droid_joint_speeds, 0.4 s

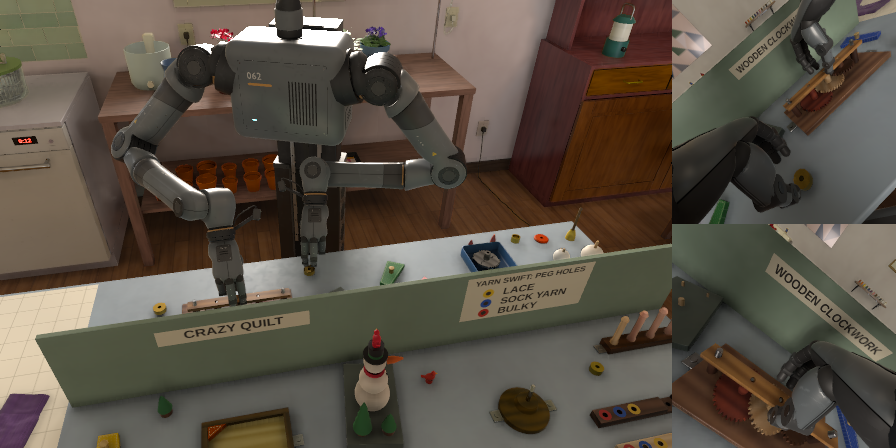R joints 14 45 -43 119 -157 61 -145, 420 -49 79, -1 2 -100, 92 40 0, 36, tips 17 20 124, 26 73 125, 6 73 125, -13 42 59. L joints -4 46 -86 132 -37 -92 101, 232 79 67, 0 -2 -100, -97 -24 0, 40, tips 16 -18 124, 26 -75 125, 6 -75 124, -13 -40 67. Torso joints 755. Base. Camera 1196 339 913, -79 -15 -60, -20 98 1

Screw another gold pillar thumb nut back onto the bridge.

[-0.34, 0.56, 0.36, 0.32, 0.05, -0.38, 0.14, 0.58, 0.000, 0.000, 0.000, 0.000, 0.000, 0.000, 0.000, 0.000, 0.000, 0.001, 0.001, 0.011, 0.00, 0.00, 0.00, 0.00, 0.01, 0.01, 0.00, 0.58, 0.000, 0.000, 0.000, 0.000, 0.000, 0.000, 0.000, 0.000, 0.000, 0.000, 0.000, 0.000, 0.001, 0.000, 0.000, 0.000]
